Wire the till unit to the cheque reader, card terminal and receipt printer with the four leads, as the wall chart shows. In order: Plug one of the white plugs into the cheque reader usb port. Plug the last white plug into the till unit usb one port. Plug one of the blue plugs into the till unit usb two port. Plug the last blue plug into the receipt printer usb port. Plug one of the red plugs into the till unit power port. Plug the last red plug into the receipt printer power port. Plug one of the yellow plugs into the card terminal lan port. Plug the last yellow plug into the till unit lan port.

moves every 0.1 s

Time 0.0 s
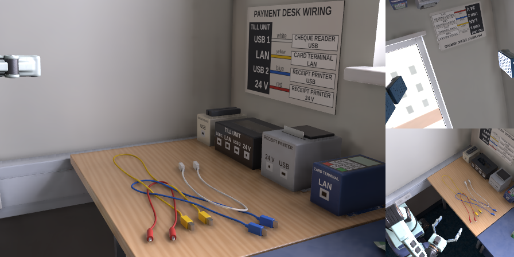C514 R437512393570508571429501570138e366435388

R500500500500500500460
R501500500498496497460
R502501500496490492460
R504503501495487490460
R504503503495486489460
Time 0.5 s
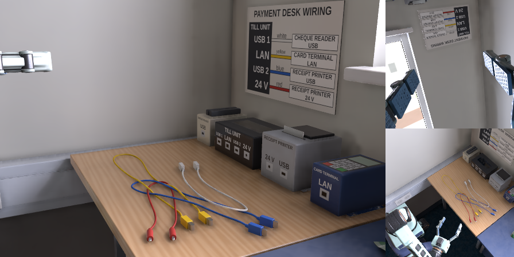C514 R438513393559505581420513558098e368439382

R505504506494486488460
R507505508494486488460
R508505510495486488460
R508506511495487488466
R509507513495487488500
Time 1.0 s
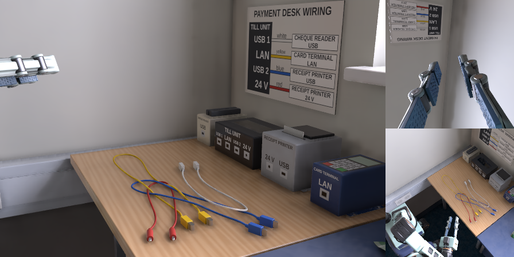C514 R442516398536503593413538533028e376446372

R511507515495487487500
R512508516495487487500
R511509518495487488500
R513509520496487487500
R514510521496488487500
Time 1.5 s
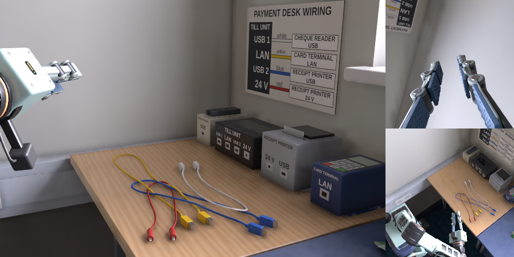C514 R448520408512504599421560507028e386453367

R514511522496488486500
R514511523496488486500e519513497
R515511525496488486500
R515512526497489486500
R516512527497489486500
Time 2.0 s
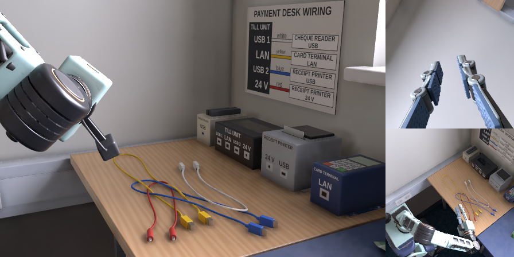C514 R456527422490511599440579486028e398460366

R516512527497489486500
R516513528497489485500
R517513529497489485500
R517513529497489485500
R517514530498489485500
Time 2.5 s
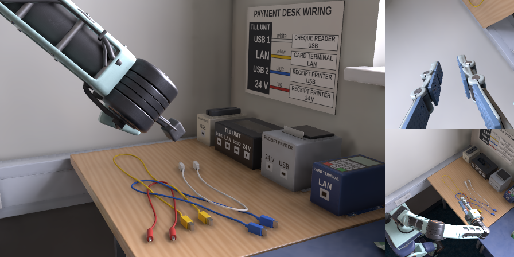C514 R466534437473521594470591471028e412468371

R517514531499490485500
R517514531499490484500
R517514531498490484500
R517514531499490484500
R517515531500491484500
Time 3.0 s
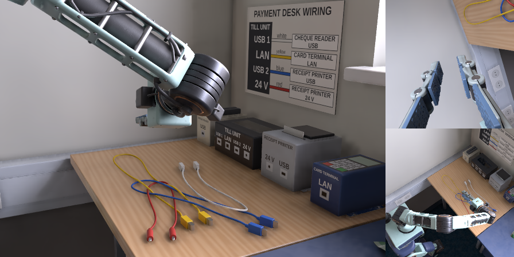C514 R474540453462531587501594467028e426475380

R517516531500491484500
R516515531500491484500
R517515531500491483500
R516515530501491483500
R516515530501491483500
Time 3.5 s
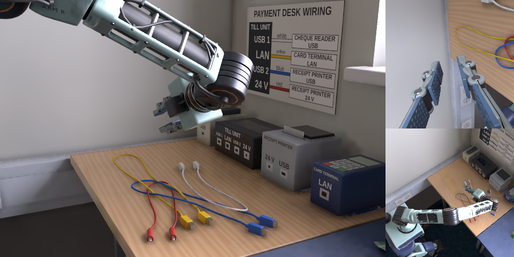C514 R484550472457543580539588473028e436483392

R515515529501492483500
R514515528502492483500
R514515527502492483500
R513516526503492483500
R513515525503492483500
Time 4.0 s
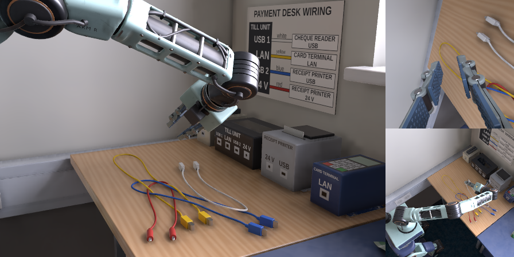C514 R491557485459552575565574484028e443490403

R512515524503492483500
R511515523504493482500
R510515521504493483500
R510515518504493483500
R509515518505493483500
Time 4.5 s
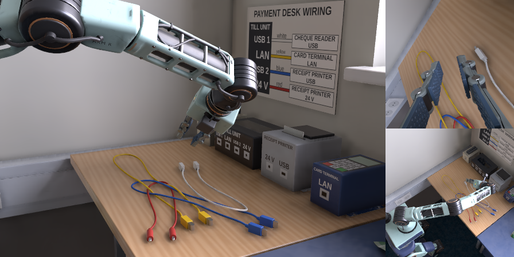C514 R497566499467559573588547502028e446496411

R508514515506494483500
R507514513506494483500
R505515511506494483500
R504514509506494483500
R503514506507494483500
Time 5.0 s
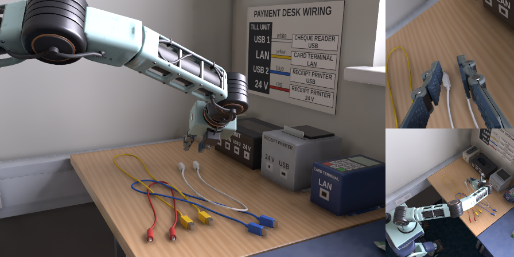C514 R500574505476559577597515518028e447500410

R501514504507494484500
R500510502505496488500
R500504500503499494500
hold
hold
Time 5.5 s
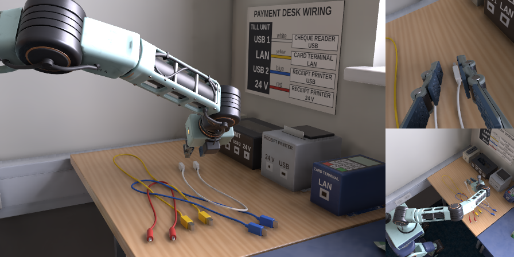C514 R501578506481557580597499523028e446503405

R500500500
hold
Re501491509
R499501500e500483516
Re500482519
Re499484518
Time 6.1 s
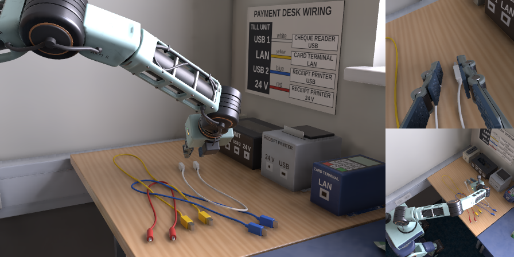C514 R500578506481557580597500523028e446498410

Re499485520
Re499487521
R500500500e499490518
hold
hold
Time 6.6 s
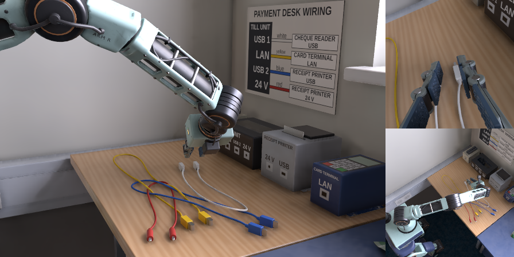C514 R500578506481557580597500523028e446492419

hold
R505507501499496500500
R508514501499493501500
R505518501
R501515501500499500500
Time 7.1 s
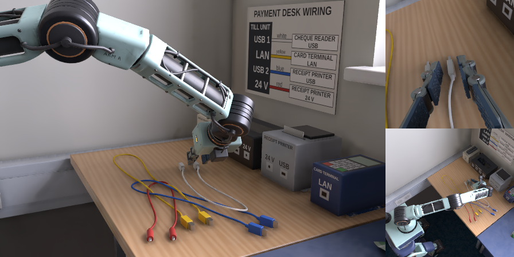C514 R503583506476557578596501529028e448501423

R500511500
R500509500
hold
hold
R500500500500500500473
hold
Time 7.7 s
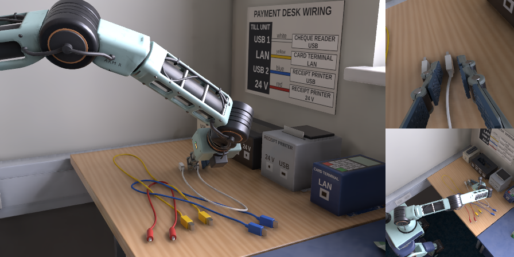C514 R503586506476558578596500529027e448503423

hold
hold
hold
hold
hold
hold
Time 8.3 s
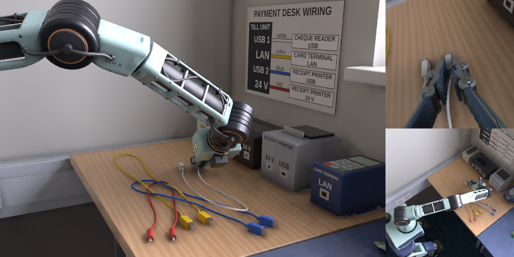C514 R503586506476558578596500529009e448503423

R500489501498505505500
R499479503496511511500
R498476504495513513500
R497480506496513514500
R497484508497513514500
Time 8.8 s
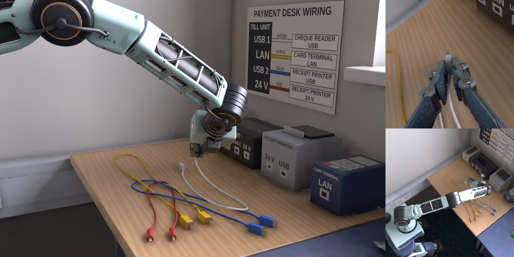C514 R502577508480558579598519511009e446493423

R495485510498513514500
R495487512498512513500
R494489513499512513500
R494491514500513514500
R494492515501514514500
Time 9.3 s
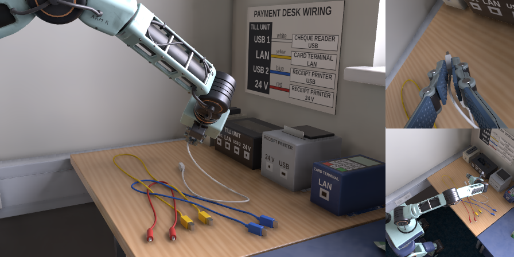C514 R499570514484556582589544487009e443485425

R494494516501513513500
R494495516501513513500
R494496517502513513500
R494497518503514513500
R494498518504514513500
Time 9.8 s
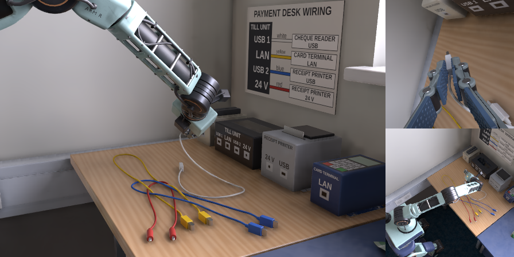C514 R495568524493550586569565468009e442481425

R494498518504514513500
R495499518505513512500
R495500519506513511500e501502498
R496501519506514511500e502505496
R497501519506514512500
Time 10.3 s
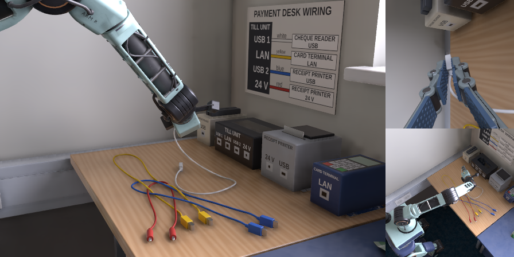C514 R493568534505541591542582461009e442482424

R499502517507514511500
R500503517508514510500
R500504517508513510500
R502505516509514510500
R504506515509514509500e507525497
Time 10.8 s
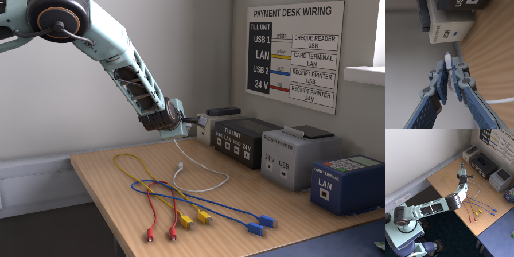C514 R492570543522530593514593466009e446494418

R505507514509514509500e505518507
R507509515510514509500
R510511513510515508500
R512513511510515507500
R513513510510514507500
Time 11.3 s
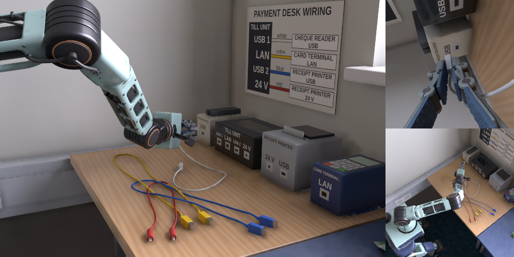C514 R497575551542519589492598483009e449505425

R509509505506509504500
hold
hold
hold
R496504511501500500500
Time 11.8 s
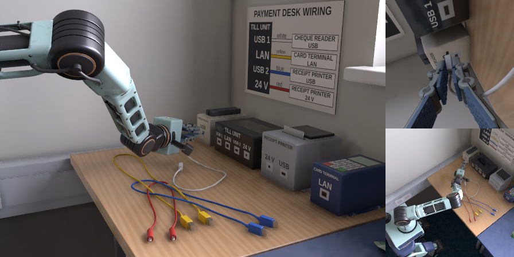C514 R499577552548516586487599489009e449508428

R493507520e500511516
R493508521e500512517
R496505516500501500500
R499504511
R501503508
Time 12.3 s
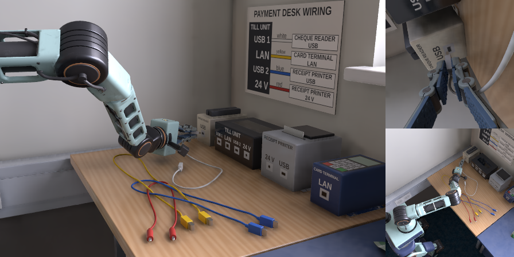C514 R496580561549515586487599490009e449513436

R504502506
R505502505
R505502504
R504501503
R504501503
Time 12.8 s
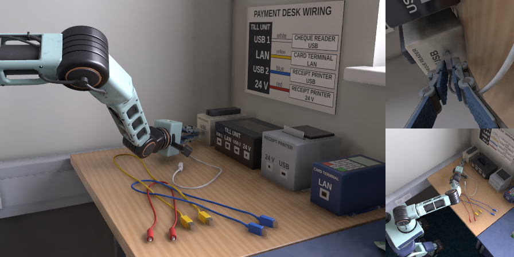C514 R499581564548515586487599490009e448515438

R504501503
hold
R503501503
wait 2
R503499503
R503498502
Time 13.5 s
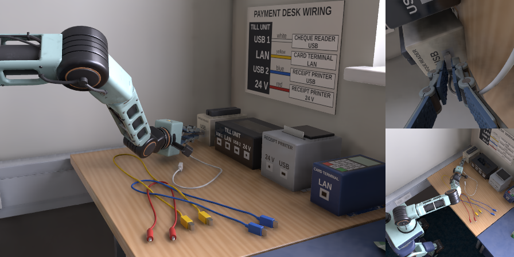C514 R499581564549515586487599490009e448515439

R504500503
R505503504500501500500
R505505504
R506507505500501500500
hold
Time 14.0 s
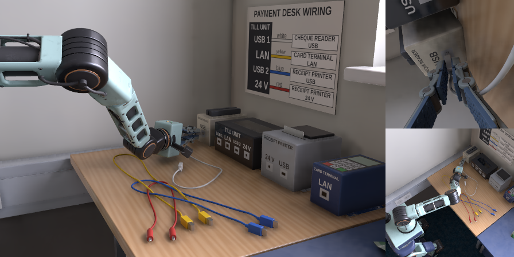C514 R499582564549513586488599492009e448516439

R506506504
hold
hold
R506505503498501501500
R509505504497502502500
R511506504
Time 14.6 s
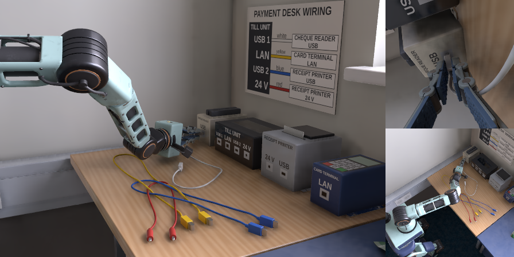C514 R499582565550514585487599491009e448516440

R512507503499500502500
R511508503
R511508504497503502500
R512509505
R512510505
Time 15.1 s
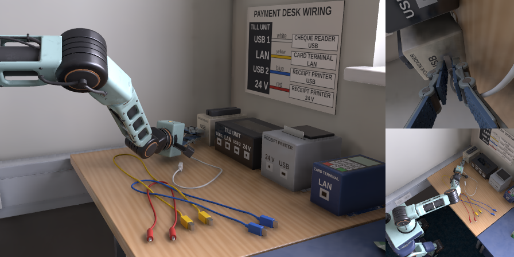C514 R501583565550515585487599490010e448516441

R513511505
R513512505498501503500
hold
R513512505497502503500
hold
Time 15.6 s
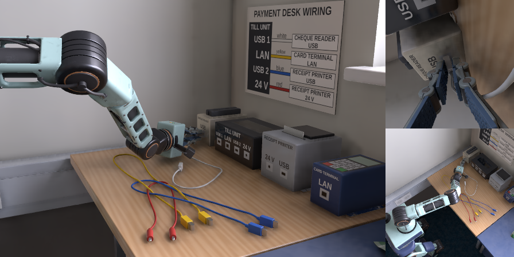C514 R501583565549515586487599491010e448517441

hold
R507506503499500502500
R501501500500499501517
R500500500500499500500
R500499501
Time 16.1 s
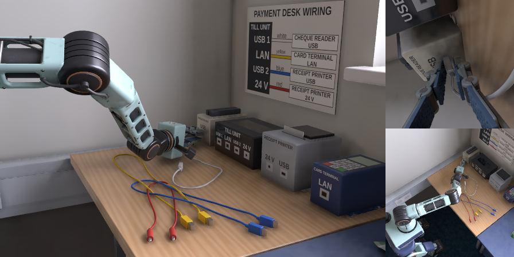C514 R501583565549514586487599491021e448517440

hold
R499499498498499500500
R496495491495495497500
R493489484491491494500
R493487480489489493500e501472477
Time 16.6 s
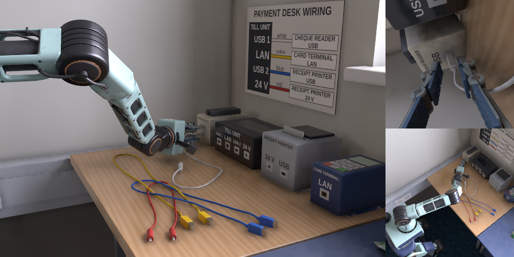C514 R499580561543518588493598483028e448510436

R493488479489488492500
R494489477489488491500
R494490477489488491500
R495490477490488490500
R496491476490488490500
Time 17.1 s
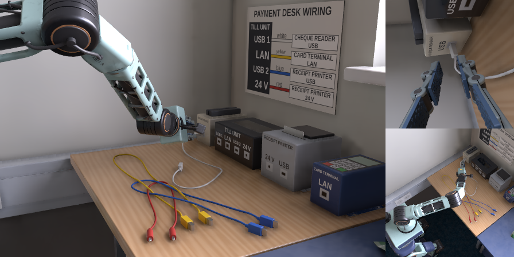C514 R496574549528531591515592464028e447497425

R495492476490489490500e494478485
R496492476491489490500
R496492475491488489500
R496493475491488489500
R496494475492489488500
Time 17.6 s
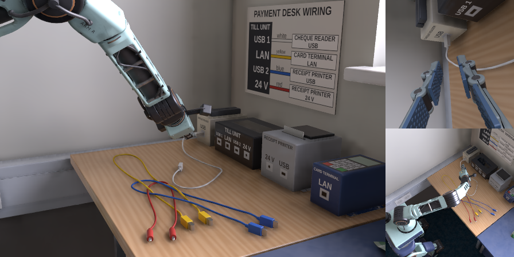C514 R494570535517543589542579454028e443483420

R496494476492489488500
R497495475492488488500
R497495476493489488500
R497496476494489488500
R497496476494489487500
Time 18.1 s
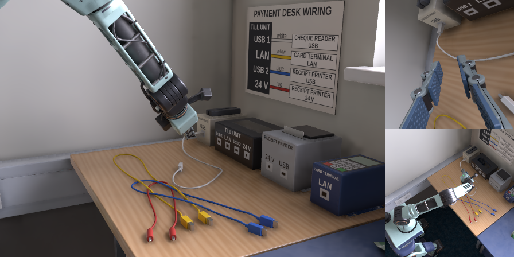C514 R492567522510551585567560456028e438472418

R497499478495489487500
R497500479495489486500
R497501480496489486500
R498502481496489486500
R498505483496490486500
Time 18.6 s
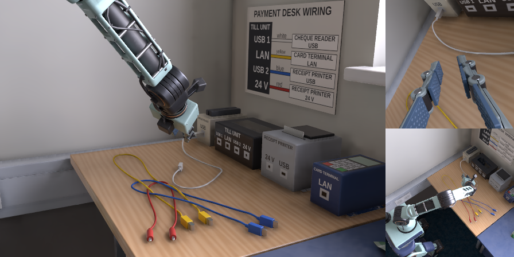C514 R491567510507556582588535468028e435469413

R498507485497490486500
R498509488498490486500
R498512490498490486500
R498515493499490485500
R499517495500491486500
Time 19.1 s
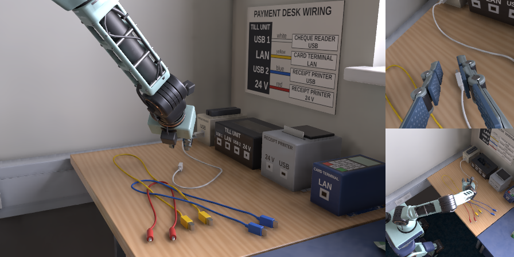C514 R490573504508558581599508485028e436472406

R500512497500494491500
hold
hold
hold
R501510501500499501500
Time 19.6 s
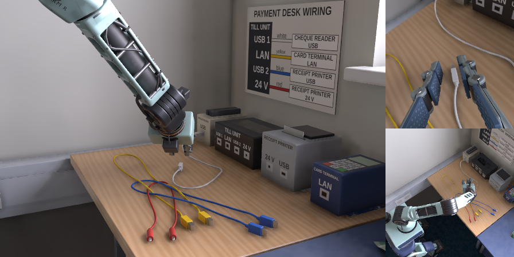C514 R490576503508557582600500490028e437476404

R502518501500497501500
R502521501
R500518500
R499514500
R500510500
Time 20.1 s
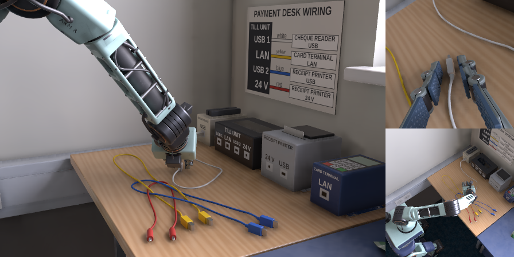C514 R490585503505557582600501493028e441484405

hold
hold
hold
R501501500499500500473
hold
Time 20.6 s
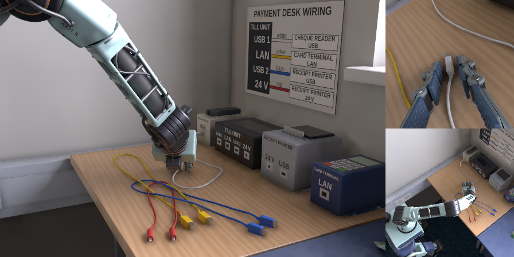C514 R490587503505557582600501493027e441484405

hold
hold
hold
hold
hold
hold
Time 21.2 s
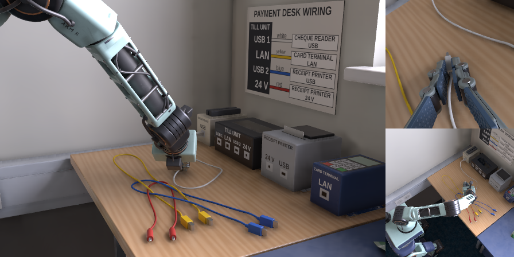C514 R491587503505558582600501493009e441484405

R500489500500504506500
R501478501500509512500
R501476502500510515500
R501479504501510515500
R502482505502510515500
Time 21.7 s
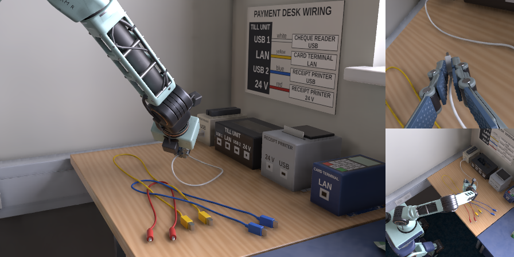C514 R491576504506558581594523477009e438475409

R501485505503510515500
R503487506503510514500
R503489506503511514500e497494508
R504491506504511514500e498496507
R503493508505511514500e500499503
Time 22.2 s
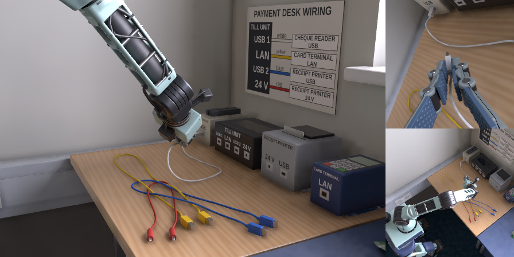C514 R493570508507554584578549462009e436471413

R504495508505511514500
R504496508506511513500
R505496508506511513500
R505497508506511513500
R505498510507511512500
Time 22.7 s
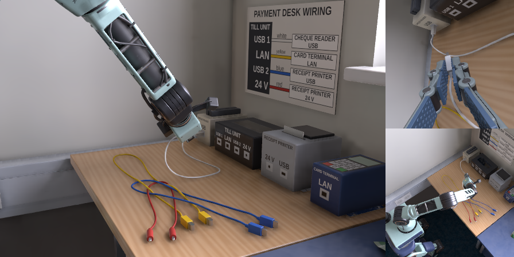C514 R495568513511547587554571455009e438473413

R506499510508511512500
R507500509508511512500
R507501510508511511500
R507502510508512511500
R508503509509512511500
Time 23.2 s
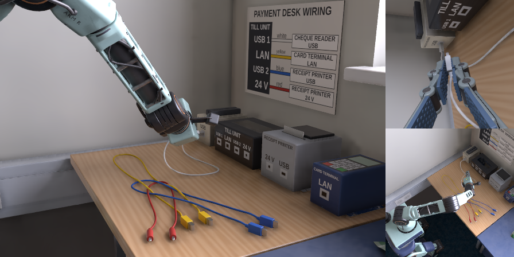C514 R499569518521537590526587458009e441480410

R509503509510512510500
R510505510510512509500
R511506510510511509500
R512507510510511509500
R513509510511512509500
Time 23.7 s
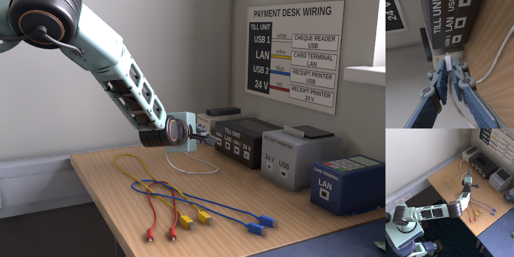C514 R505572524535525590501596473009e445494406

R513511510511512508500
R515512510511512508500
R515513509511512507500
R509509505507507504500
R503503501502503501500
